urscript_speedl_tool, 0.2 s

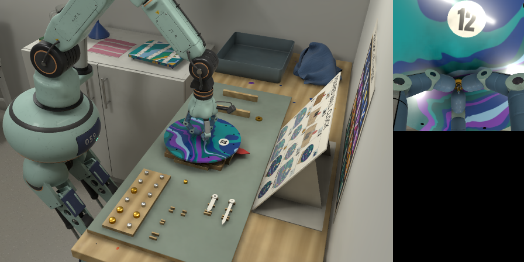R 31 774 1068, 0 100 0, -70 0 -71, 10, tips 0 -13 133, 12 6 132, -10 6 132. Base. Camera 836, 1 58 82, 100 -2 0

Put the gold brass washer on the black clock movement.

speedl(in_tool([0.000, 0.001, 0.030, 0.00, 0.00, 0.00]), a=5)
rq_move(255)
set_thumb([0.000, 0.000, 0.000])
set_index([0.000, 0.000, 0.000])
set_middle([0.000, 0.000, 0.000])
set_base([0.000, 0.000, 0.00])
